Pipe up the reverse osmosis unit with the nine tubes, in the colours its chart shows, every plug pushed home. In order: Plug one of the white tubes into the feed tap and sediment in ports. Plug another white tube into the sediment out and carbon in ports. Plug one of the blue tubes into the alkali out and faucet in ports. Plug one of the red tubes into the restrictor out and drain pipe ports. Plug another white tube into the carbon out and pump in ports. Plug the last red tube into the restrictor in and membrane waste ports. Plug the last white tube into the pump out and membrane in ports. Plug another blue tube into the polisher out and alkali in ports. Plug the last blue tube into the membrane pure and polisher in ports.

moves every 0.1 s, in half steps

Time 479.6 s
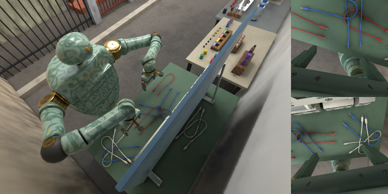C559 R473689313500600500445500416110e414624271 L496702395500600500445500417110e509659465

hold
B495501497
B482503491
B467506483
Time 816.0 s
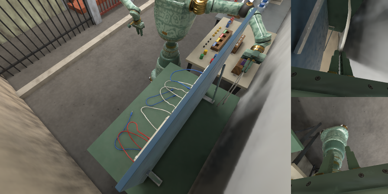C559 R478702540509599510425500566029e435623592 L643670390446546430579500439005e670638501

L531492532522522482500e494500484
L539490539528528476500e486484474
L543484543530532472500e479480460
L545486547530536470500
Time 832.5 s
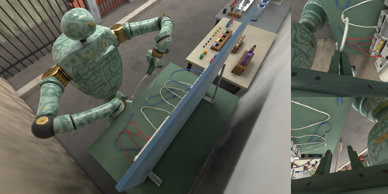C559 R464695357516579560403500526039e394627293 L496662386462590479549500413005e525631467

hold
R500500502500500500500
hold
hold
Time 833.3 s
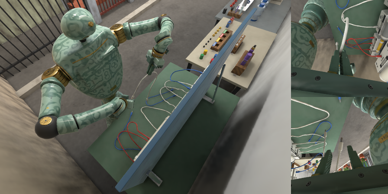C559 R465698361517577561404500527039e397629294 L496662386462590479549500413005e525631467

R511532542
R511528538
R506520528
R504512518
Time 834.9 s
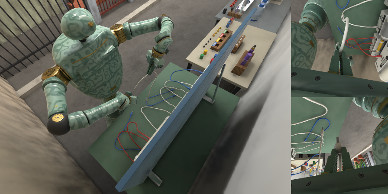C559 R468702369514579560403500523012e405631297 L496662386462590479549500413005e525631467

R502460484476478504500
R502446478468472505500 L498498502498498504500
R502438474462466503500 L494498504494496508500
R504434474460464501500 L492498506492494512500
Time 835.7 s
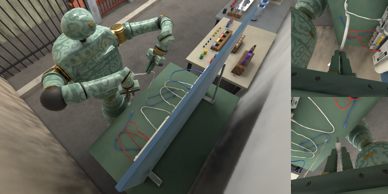C559 R470676358497599513403500474012e412604312 L493661388450579465557500418005e524636476

R506432472462464489500 L488496506486490518500
R512432476464462487500 L488496506486490518500
R522430482468460485500 L488496508486490518500
R536426487474460484500 L490496508486490518500
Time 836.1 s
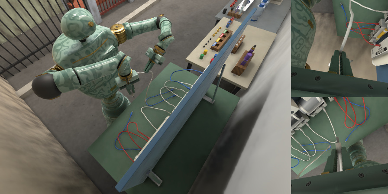C559 R474661353507599489415500448012e410594319 L491660389443568454563500422005e522640484

R548424493478460484500 L490496506484490518500
R560422499480458484500 L490496504486490516500
R566420505484456484500 L492496504488492514500
R568420507486456484500 L494496504492494510500
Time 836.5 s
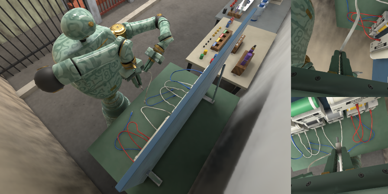C559 R487645353523596481435500424012e412591324 L489659390439556444568500427005e519643491

R568422507488456482500 L496498504494496506500
R560430505490462484500
R550442505492468486500 L498500500
R536458503496478488500
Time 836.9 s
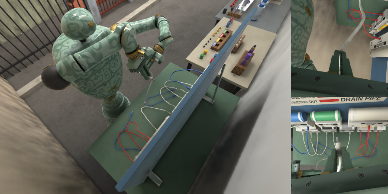C559 R499631354537591482457499410012e416592327 L489659390439554442569500428005e518644493

R522474502498486492500 L498500500
R510486500498492496500
hold
hold
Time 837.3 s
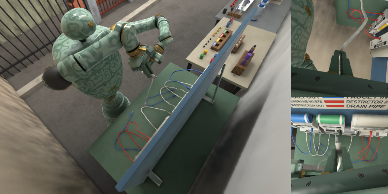C559 R501629354540590483462500408012e417593327 L489659390439554442569500428005e518644493

hold
hold
hold
hold
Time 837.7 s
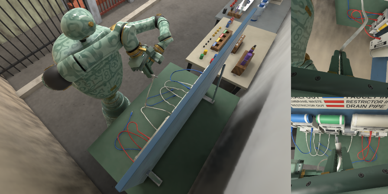C559 R501629354540590483462500408012e417593327 L489659390439554442569500428005e518644493

hold
hold
hold
hold
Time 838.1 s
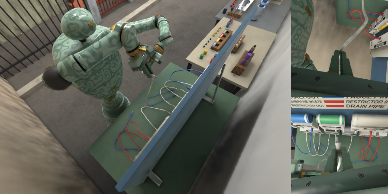C559 R501629354540590483462500408012e417593327 L489659390439554442569500428005e518644493

hold
hold
L498500500500500500535
hold
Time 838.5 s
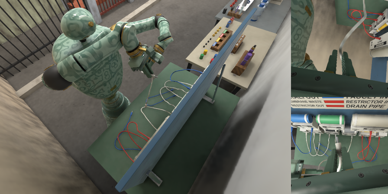C559 R501629354540590483462500408012e417593327 L489659390439554442569500428029e518644493

hold
hold
L502498502
L508494508
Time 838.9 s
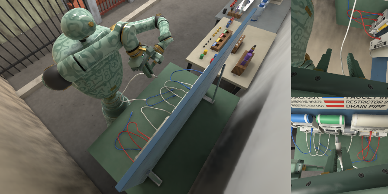C559 R501629354540590483462500408012e417593327 L489659391439554442569500427040e518644493

L514492518
L526490530
L537496535502502498500
L540516529504502494500
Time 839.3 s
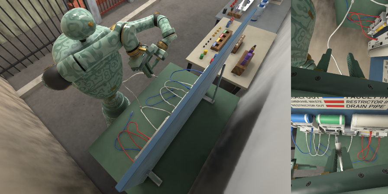C559 R501629354540590483462500408012e417593327 L496658397439555443569500427040e516643497

L540546515508504492500
L532580497510506490500
L524604484512506488500
L516616472512506486500
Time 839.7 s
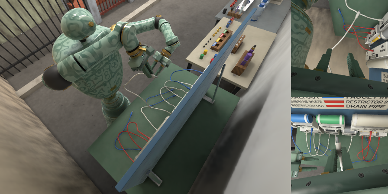C559 R501629354540590483462500408012e417593327 L502676395441563449565500424040e517646495

L509618464512508486500
L501618456512508488500
L495616452510508488500
L493604452508508488500
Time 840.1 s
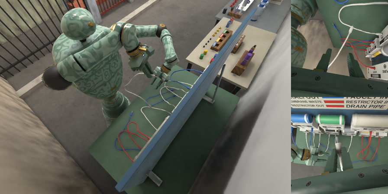C559 R501629354540590483462500408012e417593327 L503701386444572458560501420040e521655482

L493586460506508490500
L496560472504504492500
L496538482502502494500
L498516492
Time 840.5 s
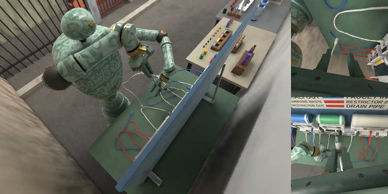C559 R501629354540590483462500408012e417593327 L502713381446575462557500418040e522662473

L498504498
hold
hold
hold
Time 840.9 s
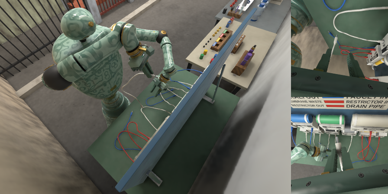C559 R501629354540590483462500408012e417593327 L502713381446575462557500418040e522662473

hold
L500498498
hold
hold
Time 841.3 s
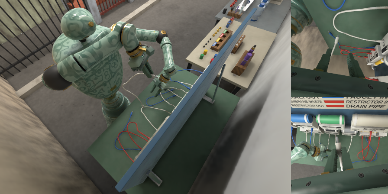C559 R501629354540590483462500408012e417593327 L502713380446575462557500418040e522662472

hold
hold
hold
hold
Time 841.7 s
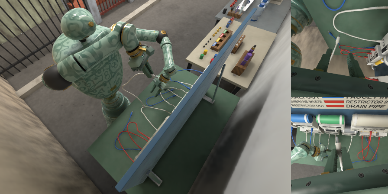C559 R501629354540590483462500408012e417593327 L502713380446575462557500418040e522662472

hold
hold
hold
hold
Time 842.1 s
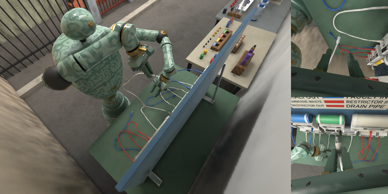C559 R501629354540590483462500408012e417593327 L502713380446575462557500418040e522662472

hold
hold
hold
hold
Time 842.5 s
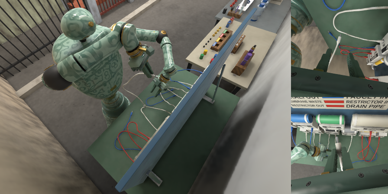C559 R501629354540590483462500408012e417593327 L502713380446575462557500418040e522662472

hold
hold
hold
hold
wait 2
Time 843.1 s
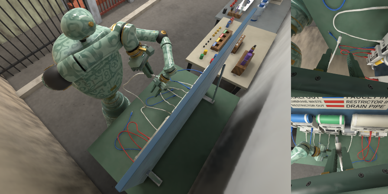C559 R501629354540590483462500408012e417593327 L502713380446575462557500418040e522662472

hold
hold
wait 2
L496516496500504502500
L492534490498508506500
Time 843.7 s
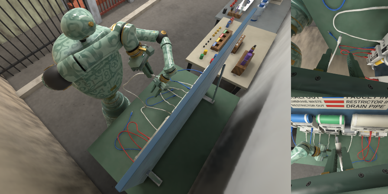C559 R501629354540590483462500408012e417593327 L502714380445575463556500417040e522662471

L488552484496514508500
L486562480494518510500
L486558482494516508500
L488542488496510506500
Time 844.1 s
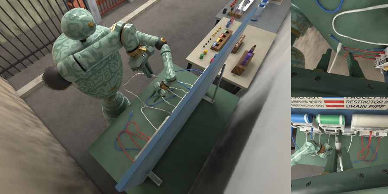C559 R501629353540590483462500408012e417593327 L499726376436570467546500411040e520671463

L494522494498506502500
hold
hold
hold
hold
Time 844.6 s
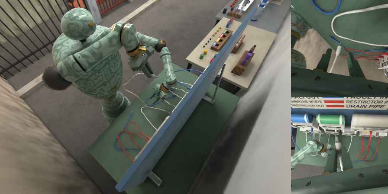C559 R501629354540590483462500408012e417593327 L498729375435569468544500410040e519673461

L490504496
L478510490
L466518485500500502500
L458524481
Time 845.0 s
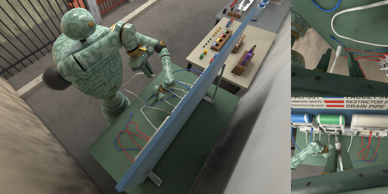C559 R501629354540590483462500408012e417593327 L494731373434568468544500410040e519674460

L456526479e494514482
L460522481
L472516484
L482510490
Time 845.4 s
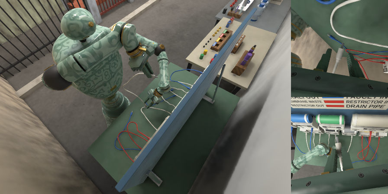C559 R501629354540590483462500408012e417593327 L486736369434568468544501410040e517677456

L492504498
L496500500498500500500
hold
hold
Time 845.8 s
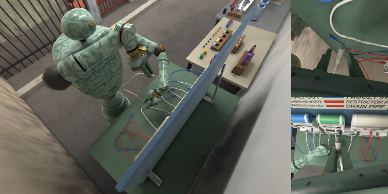C559 R501629354540590483462500408012e417593327 L485737369434568468544500410040e517678456

L502496502
L504496504502500498460
hold
hold
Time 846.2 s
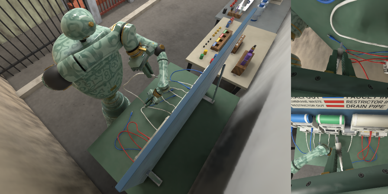C559 R501629354540590483462500408012e417593327 L486736369435569468544500410012e517677456

hold
R498500500 L500498500
R492508494 L504494500502504496500
R484518482502502500500 L508488500504508490500
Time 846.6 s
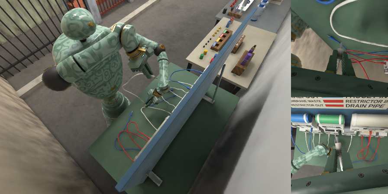C559 R500630353540590483462500408012e417593326 L487736369435570470542500409012e517677456

R469536464502506500500 L510478498508518482500
R455552447500508500500 L514468496510526474500
R443566435500508502500 L520458494511532468500
R437574427502508502500 L524454496511536462500
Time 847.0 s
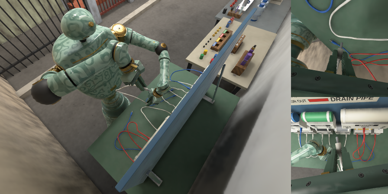C559 R490642341539590481457500410012e408597315 L490729369447584487524500403012e520669448

R435576425502510502500 L526452496509538458500
R435576423500510502500 L526450494505538458500
R435578425500510502500 L524450494503540458500
R435578425500512502500 L524452494501540458500
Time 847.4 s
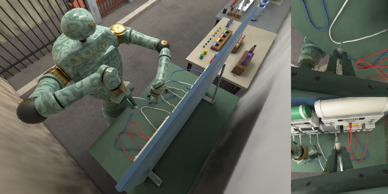C559 R476659325538590479450501413012e394606301 L496719367474597501495500400012e522657439

R435578425500512502500 L524452494497538458500
R435578425500510502500 L526450494493538458500
R435576425500510500500 L526450496491538458500
R435576425500510500500 L524452496489538460500
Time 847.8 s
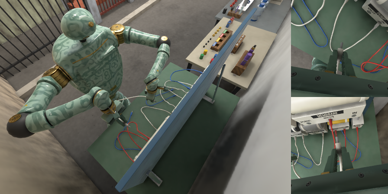C559 R462676308536590477443501418012e379618292 L502708366505600498467500406012e522647435

R437576425500510502500 L524452494485538462500
R439576425500510502500 L524452494481538462500
R443568433500510500500 L524456496481534466500
R451558445498508500500 L520462496484528472500
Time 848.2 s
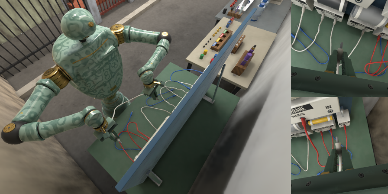C559 R449691293533591475438501422012e363630289 L507699365528594481443500418012e524643439

R465540461498506500500 L512472498488520480500
R478526474 L508484500492512488500
R490512488 L504492500496506496500
hold
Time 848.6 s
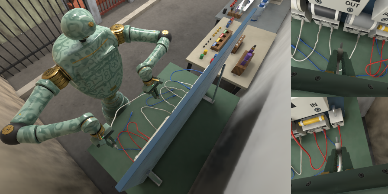C559 R445696288533591473436500423012e357635289 L508696364533591473437500423012e524643443

hold
hold
R510500496 L502512498
R524502490498500498500 L504526494500500498500
R540510479496500496500e536498497 L508550490498502498500
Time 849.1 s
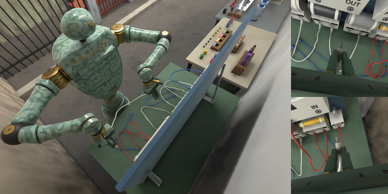C559 R448697287533590473436500423012e359634289 L509699364533591474437500422012e524644442

R550520473496500494500e540504495 L512570484498502498500
R554524473496500494500e546508497 L516590480498500496500
R550526473496500496500 L518606478496500496500
R536520479498500496500 L518608476496500496500
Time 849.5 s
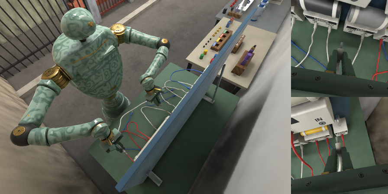C559 R458702281535589470436500423012e369635288 L512716359535590472437500423012e522656440

R518518490 L516614478496502496500
R506506494498500498500 L520604474496502496500
L520596474496500496500
L520580476496500496500
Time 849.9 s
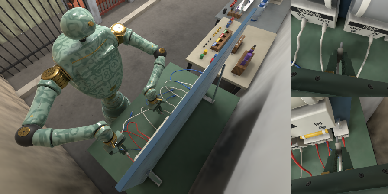C559 R461704280537588469436500423012e371637288 L516739353537588471437500423012e517670436

R500498502 L518562480
L514540486
L508524492
L504510498
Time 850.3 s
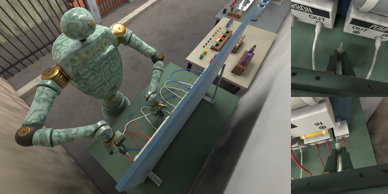C559 R461704280537588469436500423012e371637288 L519749350537588469437500423012e513675433

L502502500
hold
hold
R510504506502500502500 L496504488
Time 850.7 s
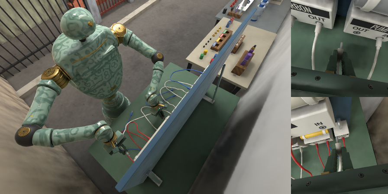C559 R461704280537588470436500423012e371637288 L520749349537587469437500423012e513675433

R524506514504500504500 L494510474
R538510517504500506500 L491516460500500498500
R544512517506498506500 L493516452
R538508505504498504500 L499510460
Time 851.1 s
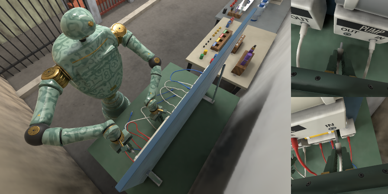C559 R469707283533591473437500423012e380637289 L518753340538587469437501423012e508677425

R526502494502500502500 L510504472
R520498488 L516500482
R518498488 L516498484
R516498488 L518498486
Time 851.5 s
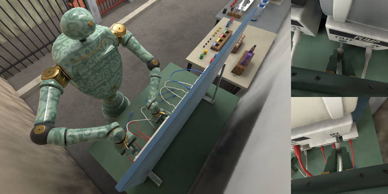C559 R474707281532591474436500423012e385638289 L521753336538587469437500423012e505678420

R516498488 L516498488
R512498490 L514498492
R510498492 L512500492
R508498492 L510500494
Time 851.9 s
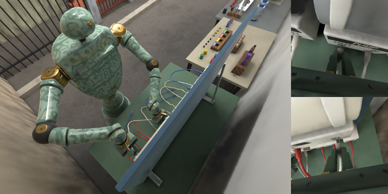C559 R475707279532591474436501423012e387638290 L523753334538587469436500423012e504677418

hold
hold
hold
R506496494500500502500
R510496492502500504500
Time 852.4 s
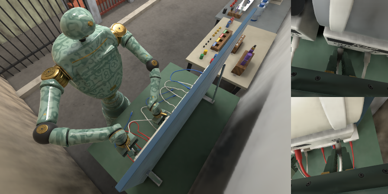C559 R475707279531592475436500423012e388638290 L523753334538587469436500423012e504677418

R516496490502500502500
R520498486500500500500 L504500498
R520498486 L506500494496500496500
R518500486494500492500 L510500490494500494500e504496498
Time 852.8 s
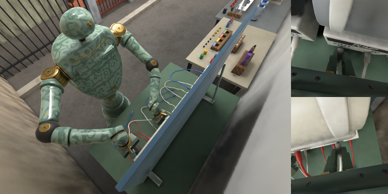C559 R476707279527593477436500423012e391638291 L523753334539587468437500423012e503678418

R516502484488500486500e488502496 L514500488494502492500
R514504484488500484500e488498496 L518500486494502492500
R514504486490500488500e492500498 L518500486496500498500
Re494508498 L520500486500500502500
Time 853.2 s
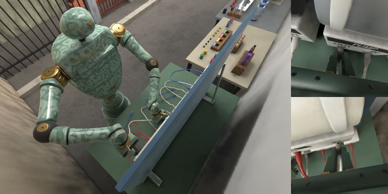C559 R476707278534590472436500423012e389638290 L524753334540585467436500423012e503677417

R514504488500500500500 L520500486504500504500
R516502488504500504500 L516502488506500506500
hold
hold
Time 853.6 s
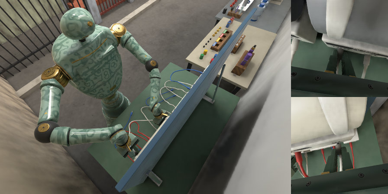C559 R477707278531591474436500423012e390638290 L525753333537588470436501423012e503677415

hold
R512498490500500500500
R510496492502498502500
R514496490502498502500
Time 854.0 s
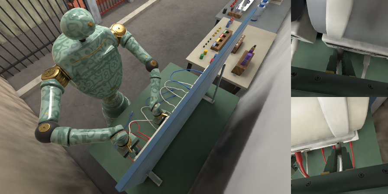C559 R476707278529593476436500423012e390638291 L525753333537588470437501423012e503676416

R520496488502500500500
R522498486498500496500
R522500486494500492500
R516502486490500488500
